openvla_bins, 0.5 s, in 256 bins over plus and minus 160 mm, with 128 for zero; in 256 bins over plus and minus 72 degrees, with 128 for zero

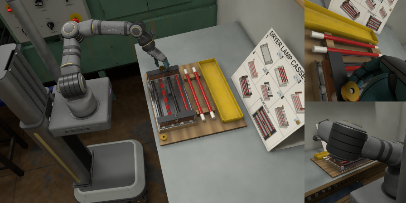R 45 -166 1292, 12 61 78, 74 48 -48, 35, tips 13 16 105, 20 63 105, 5 63 105. Base. Camera 1009, -13 -62 -78

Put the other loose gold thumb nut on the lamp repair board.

129 128 128 136 170 180 76 128 133 129 128 124 128 128 124 128 128 128 128
